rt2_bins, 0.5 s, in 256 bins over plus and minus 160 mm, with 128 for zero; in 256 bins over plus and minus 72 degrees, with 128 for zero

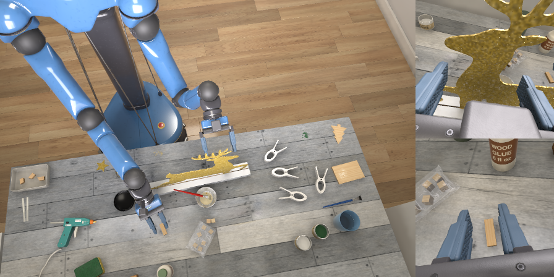R 788 161 79, 73 24 -64, 31 -95 0, 36. L 576 427 233, 90 5 -42, 6 -100 0, 94. Camera 928 331 1233, -38 5 -92, 16 99 -1

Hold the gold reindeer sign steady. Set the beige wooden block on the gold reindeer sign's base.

0 128 127 123 128 127 128 158 128 128 123 128 128 128 0
